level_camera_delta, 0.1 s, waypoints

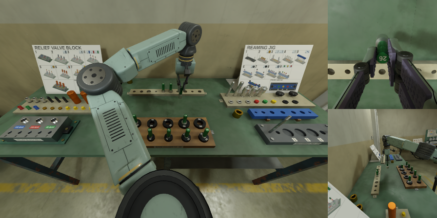R 96 346 497, 0 100 2, -100 0 0, 15. Base. Head 0 46. Camera 476, 0 72 69, 100 0 0

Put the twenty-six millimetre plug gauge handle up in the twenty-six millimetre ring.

R476495446498500500493 B500500500 E497500
